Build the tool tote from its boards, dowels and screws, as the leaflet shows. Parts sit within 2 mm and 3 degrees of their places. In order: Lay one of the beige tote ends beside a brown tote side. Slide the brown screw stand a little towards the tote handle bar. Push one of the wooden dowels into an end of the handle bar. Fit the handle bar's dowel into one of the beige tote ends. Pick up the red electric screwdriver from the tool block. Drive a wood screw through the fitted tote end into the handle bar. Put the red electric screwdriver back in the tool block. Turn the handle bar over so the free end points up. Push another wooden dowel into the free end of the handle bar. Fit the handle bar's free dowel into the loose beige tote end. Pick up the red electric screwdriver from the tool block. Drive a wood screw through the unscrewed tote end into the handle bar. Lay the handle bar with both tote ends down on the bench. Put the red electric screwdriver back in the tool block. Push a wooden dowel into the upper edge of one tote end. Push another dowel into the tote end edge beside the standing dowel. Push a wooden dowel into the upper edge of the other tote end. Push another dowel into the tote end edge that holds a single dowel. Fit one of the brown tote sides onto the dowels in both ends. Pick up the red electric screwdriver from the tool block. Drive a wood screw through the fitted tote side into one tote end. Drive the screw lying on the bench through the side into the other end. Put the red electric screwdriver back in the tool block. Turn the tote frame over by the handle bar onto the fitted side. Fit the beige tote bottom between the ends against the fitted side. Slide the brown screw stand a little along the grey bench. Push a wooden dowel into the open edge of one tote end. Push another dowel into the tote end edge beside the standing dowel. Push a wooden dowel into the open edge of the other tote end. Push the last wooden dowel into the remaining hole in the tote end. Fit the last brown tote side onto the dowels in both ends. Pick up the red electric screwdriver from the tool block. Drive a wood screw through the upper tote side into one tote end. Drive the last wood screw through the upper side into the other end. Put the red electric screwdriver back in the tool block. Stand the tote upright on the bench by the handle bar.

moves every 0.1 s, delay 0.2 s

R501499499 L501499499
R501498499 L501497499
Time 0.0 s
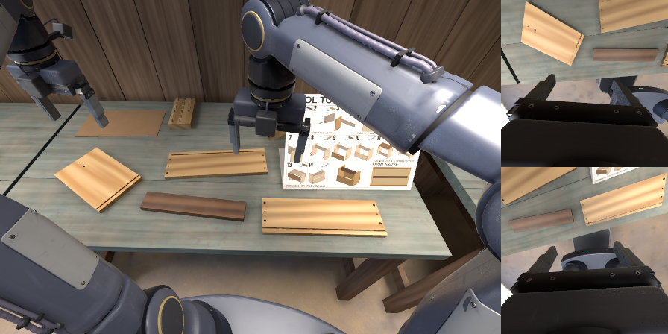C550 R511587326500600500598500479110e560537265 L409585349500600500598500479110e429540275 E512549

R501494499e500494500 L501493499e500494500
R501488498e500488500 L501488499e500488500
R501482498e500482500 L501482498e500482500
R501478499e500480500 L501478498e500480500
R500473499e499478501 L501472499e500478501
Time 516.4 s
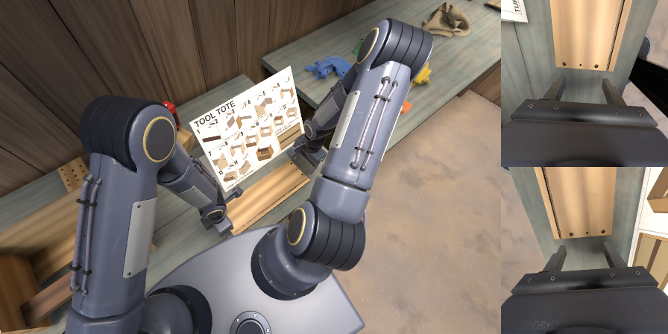C561 R555702358500600500440500580071e564569338 L478702298500600500560500420070e466567293 E473561

R499509498 L500509499
R496504496 L503505501
R493501494 L506501504
R492499493 L508499505
R492499494 L507499504
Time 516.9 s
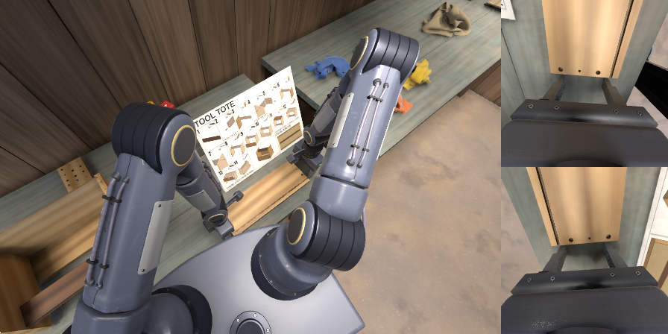C561 R554707356499600500440500580071e562572340 L479707299500600500561500421070e469571295 E473561

R491499492 L508500505
R489499490 L511500507501500498500
R488499490 L511500508
R488500490
R488500490498500502500
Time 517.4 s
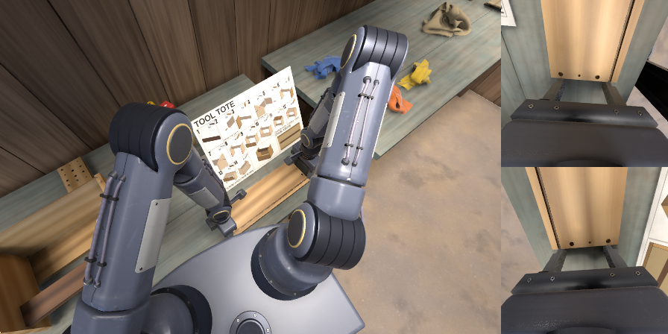C561 R553707356501600502440499580072e558571341 L479707299498600498561500421070e467572296 E473561

hold
hold
R488494490 L512494508
R488489489 L512489508
R489487490 L512486509
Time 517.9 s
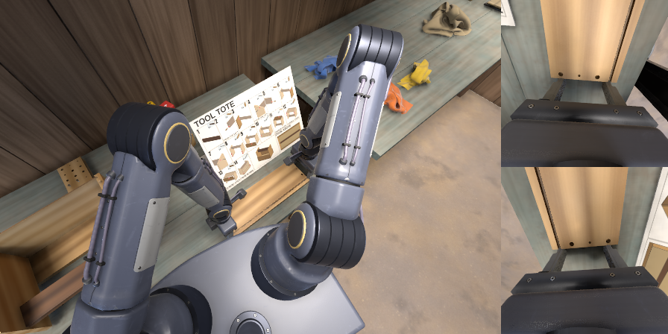C561 R553707356502600502439499580072e557570341 L479707299497600497561500421070e466571296 E473561

R489490490 L512487509
R489494490 L512490509
hold
hold
hold
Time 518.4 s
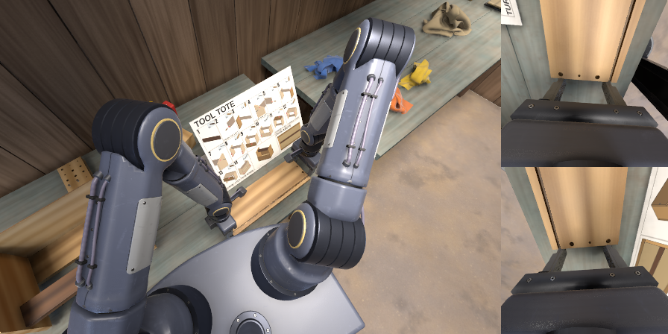C561 R553702356502600502439499580072e559567338 L479703299497600497561500421070e464568294 E473561

R489488490 L513484509
R489476490 L513472509
R489468490 L512465509
R489466489 L512463509
R489465490 L512461509
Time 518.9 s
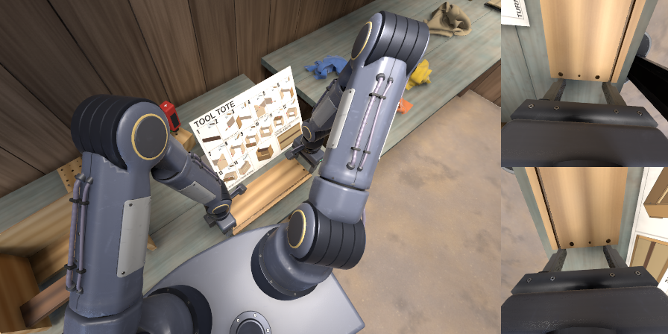C561 R553694356502600502439499579072e561560332 L479695299497600497561500421070e459561291 E473561

R489465490 L513461509e473478483
R489464490 L512460509
R489465490 L512461509
R489465490 L512460509
R488466489 L511461508
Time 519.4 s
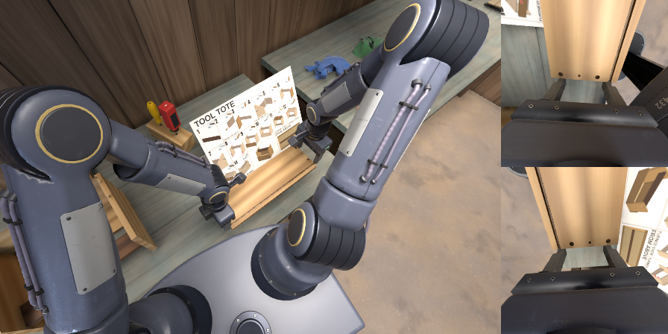C561 R553675356502600502439499579072e565548318 L479676299497600497561500421070e446550281 E473561

R483466488 L506462507
R475469486 L499465505
R462476484 L485471502
R449482481497500503500 L473477499
R441490479 L465487497
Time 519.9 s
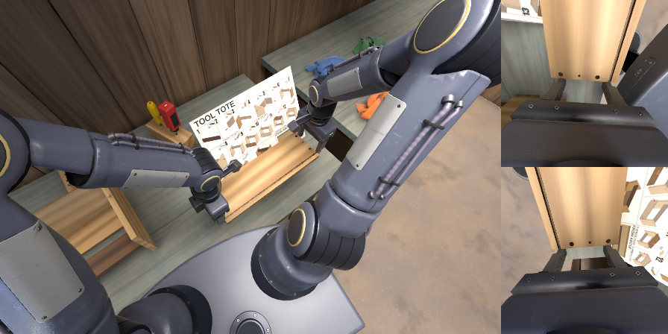C561 R547659355502600502439500579072e564540306 L474660298497600497561500421070e434542269 E473561

R440497478498499503500 L463493496
R437500477 L461496496
R438500478 L461496496504500496500
R438500478 L462496496
R438499478 L461496496503500497500
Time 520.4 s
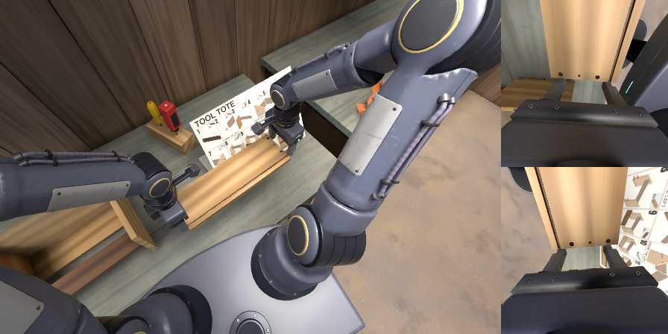C561 R522656349503600502439500579072e557540309 L449657291498600497562499421070e420538253 E473561

R437499478 L460497497
R436499478 L459497497
R435498478498499504500 L459497496
R436498478 L459497496
R437498478 L460497496504500498500
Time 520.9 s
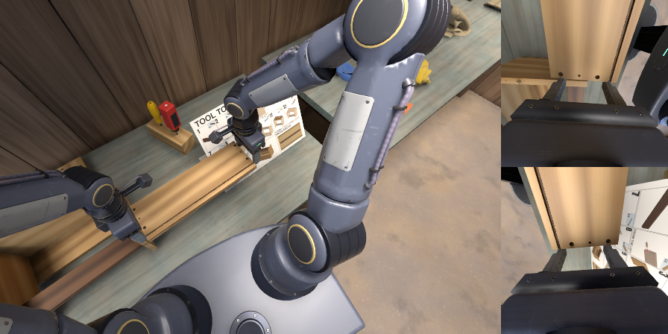C561 R496657342504600501438501579072e543542318 L423657284498600497562499422070e412537238 E473561

R437497478 L460498496
R436497478498499505500 L459498495503500498500
R437497478 L460498496
R437497478 L460498495
R436497477 L460498494503499498500
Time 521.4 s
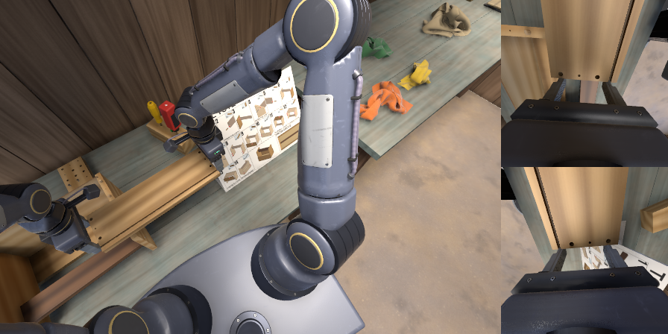C561 R472657337504600501438501578072e529546322 L399657279499600498563499422070e409538231 E473561

R436497477 L460498494
R437496477498499505500 L460498495
R437496477 L460499495
R438496477498499504500 L461499495
R438496477 L461499495
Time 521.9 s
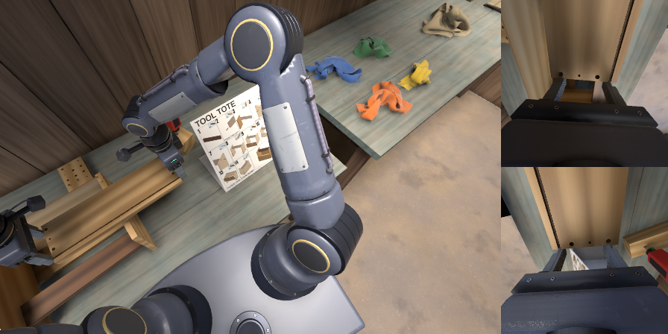C561 R442657330503600502437501578072e505554322 L370657271498600498563500423070e403541227 E473561

R439496477 L462499495502500498500
R439496477 L461499495
R440496477 L462499495502500498500
R441496477498499504500 L463499496
R444496478 L466499497
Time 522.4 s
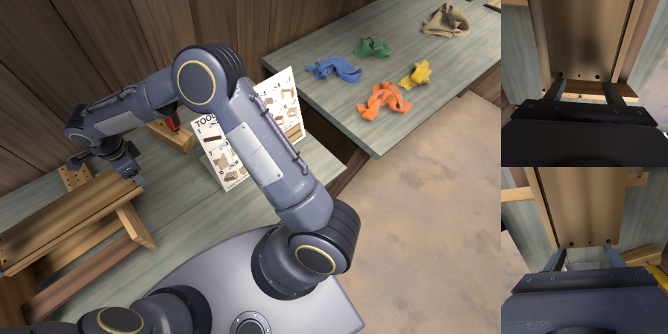C561 R415657324504600502436501577072e485566317 L344656264498600498564500423070e394548228 E473561

R455496480 L476499500
R467496482 L487499503502501497500
R479496486 L499499507
hold
R491495489
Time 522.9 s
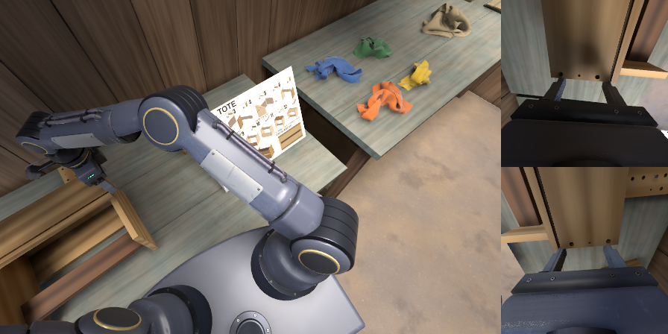C561 R399657320504600502435501576072e473578310 L328656260498600498565500424070e387555228 E473561

hold
R492496488 L512500510
R493502488 L512505510
R493506488 L513510510
R493507489 L513511510
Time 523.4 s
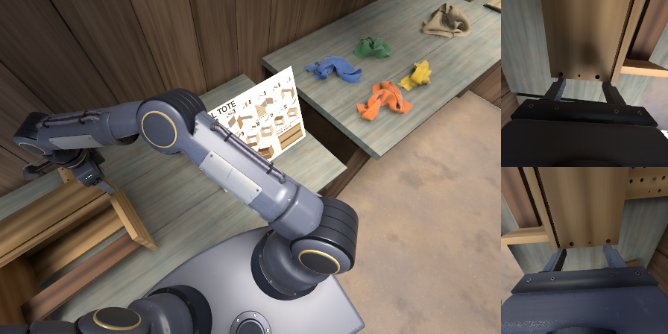C561 R398658320503600502435501576072e472578310 L328657260498600498565500424070e387555228 E473561

R492504489 L512508510
L512504510
hold
hold
hold
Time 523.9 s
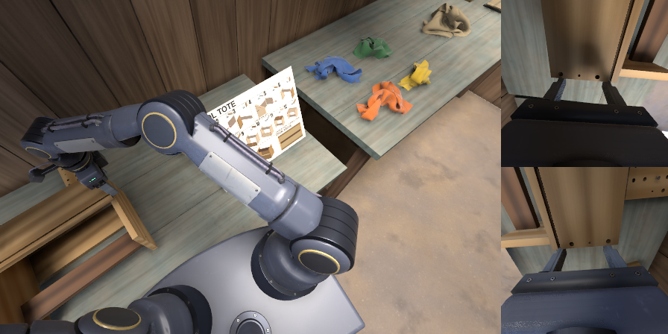C561 R398661320503600502435500576072e472579310 L328661260497600498565501424070e386557229 E473561

R496499492 L510500508
R499499494 L507500505
R502498497 L504499502
R504497499 L500498500
R506494502 L498495497
R507493504 L497493495
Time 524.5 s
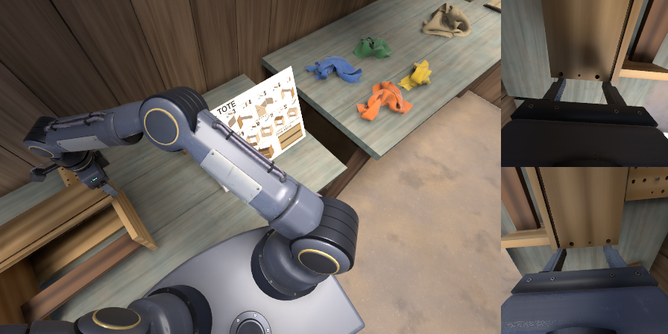C561 R399661319501600501436500577071e473578311 L328661260500600500564500423070e385557228 E473561

R505495503 L498494497
hold
L501499499
hold
hold
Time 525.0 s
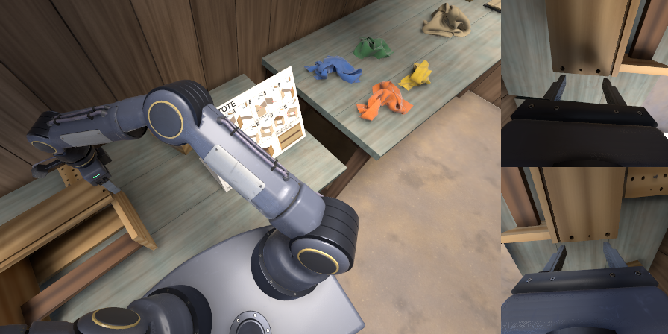C561 R400659321500600500436500577071e475576313 L326659259501600500564500423070e385558228 E473561

hold
R503498500 L502499499
L503498499
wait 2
L501499500
hold
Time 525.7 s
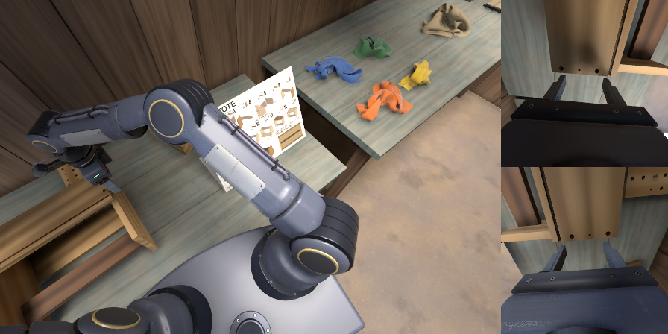C561 R401659321500600500436500577071e475576313 L326659259501600500564500423070e385557228 E473561

R502494499 L501493500
R502483499 L502482500
R501476496499503503500 L504475501500498500500
R500478489498507507500 L507475502500494500500
R499485482497513511500 L512481504500490500500
R498495476495519515500 L517489506500487500500
R497500474492523518500 L520495508500485500500
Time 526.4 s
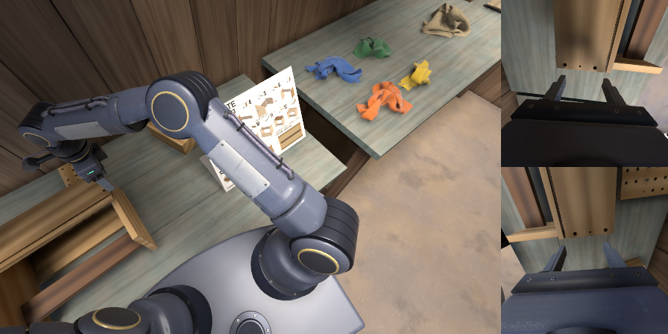C561 R400650318493600498442497581071e481567313 L328649259501600500569500427070e390552227 E473561

R497500475490525520500 L523496510500484500500
R497498479489525520500 L525495510500485500500
R498496484489525519500 L526495510500485500500
R499494488487524518500 L526495511500484500500
R499493493486524518500 L527495512500484500500
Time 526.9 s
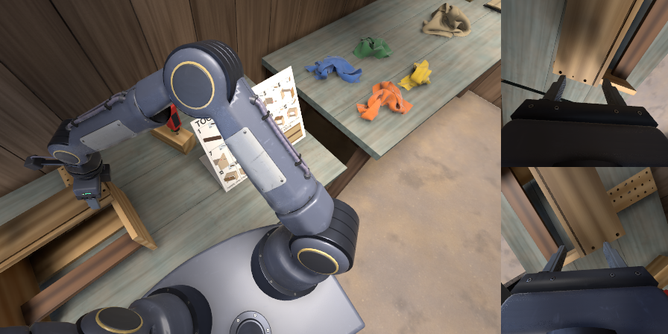C561 R398650306459591494482499598071e491556311 L339647264501600500586500449070e396546228 E473561

R500493498486525518500 L531495513500484500500
R501491502486524517500 L534494514500482500500
R503490506485524517500 L534494514500481500500
R505490512484524518500 L531495513500482500500
R507490516484523518500 L528496512500483500500
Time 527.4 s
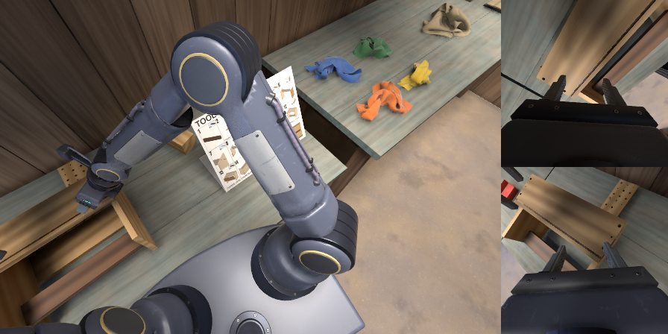C561 R398646304431572498523525594071e495549306 L354645271500600500598500478070e403541228 E473561

R509489521484523518500 L527495511500484500500
R510489524484522518500e506505515 L528495511500485500500
R512490528484522519500e506508519 L527495511500485500500
R515491532484522519500 L527495511500484500500
R518491536484521519500 L525496511500484500500
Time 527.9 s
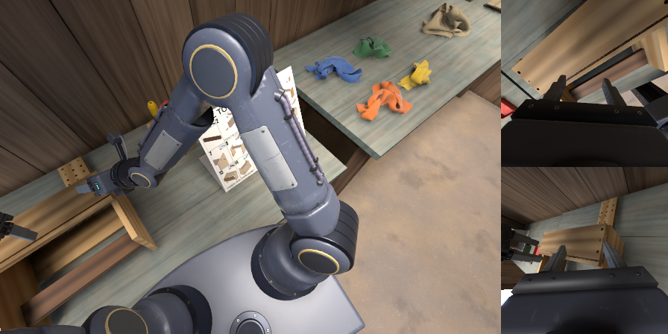C561 R401642313414550512543558569071e498549310 L367643277500600500600500505070e408538227 E473561

R520490539484521520500 L524496510500484500500
R523491543485521521500 L523496509500484499500
R525493545486521522500 L520496507500486499500
R528494548487520523500 L515497506500488500500
R529495548488519522500 L510498504500491500500
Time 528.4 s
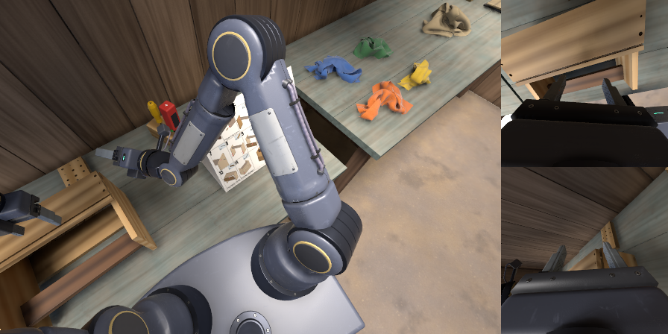C561 R411637336411522539534590526071e505559327 L381641283500600500593500537070e412536227 E473561

R528495544490516520500e513519521
R523496534492513516500
R517497525495509511500 L501499499
R510498514498505506500
R505499506499503503500
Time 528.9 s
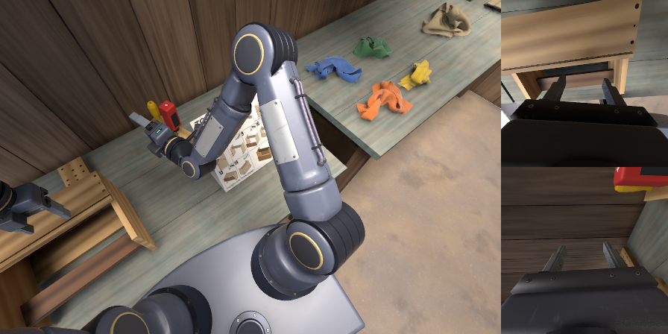C561 R425635358422503562504600501071e511568337 L384640284500600500589500546070e412536227 E473561

hold
hold
hold
hold
hold
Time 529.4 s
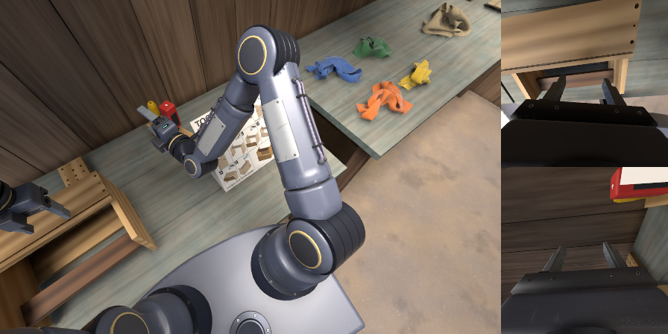C561 R426635361424501565500600499071e511569338 L384640285500600500589500546070e413536227 E473561

B496505502
B489514506
B482524510
B475532514
B469539517
B464545519
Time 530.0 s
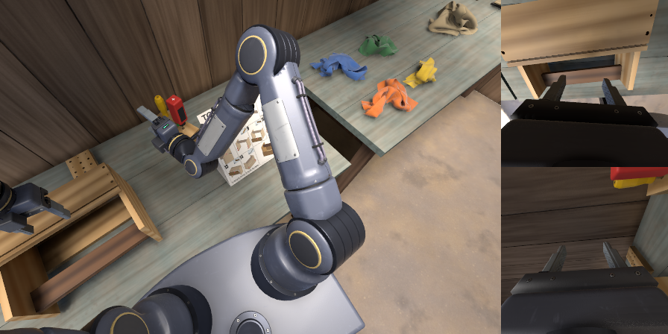C561 R426635360424500565500600499071e511569337 L384640284500600500589500546070e412536226 E473561

B461548521
B458552523
B459551522
B460550521
B464545520
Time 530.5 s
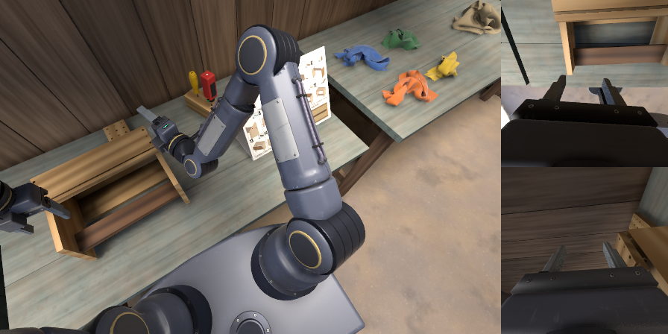C561 R426635360424501565500600500071e511569338 L384640284500600500589500546070e413536227 E473561

B468540518
B473534515
B480526511
B488516506
hold
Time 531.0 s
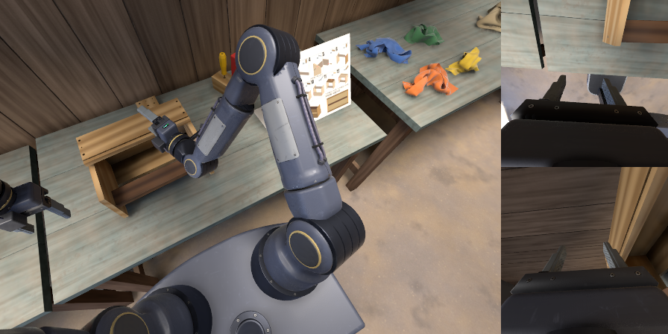C561 R427634361424500565500600500071e512569339 L384640285501600500589499546070e413536229 E473561

hold
R502501500500500500488 B500500500
R502509497
R503519495500500500477
R506529496
